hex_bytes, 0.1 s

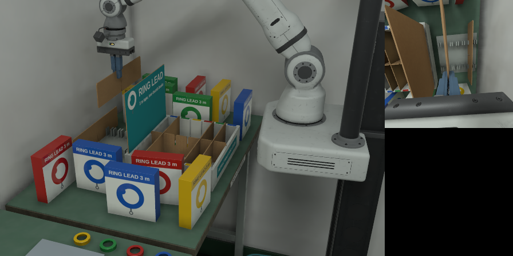R -241 494 1452, -1 100 1, -95 -1 33, 2. Base. Camera 772, 0 43 90, 100 -1 0

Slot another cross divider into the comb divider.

80172170A800800800FFE800800800
